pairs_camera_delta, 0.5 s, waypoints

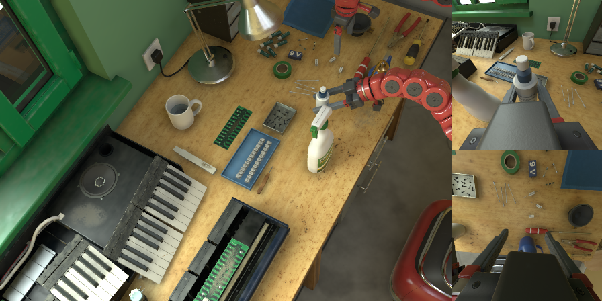R 364 -339 1688, 12 48 87, 52 -78 36, 80. L 273 -141 1628, -82 20 54, 9 -88 46, 37. Camera 1527, -12 -48 -87

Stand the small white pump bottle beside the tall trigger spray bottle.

R: rotation rx=+0.1 ry=-0.1 rz=+0.0 | L: position x=+77 y=+85 z=+1 rotation rx=-2.5 ry=-8.9 rz=-15.6 grip=-6
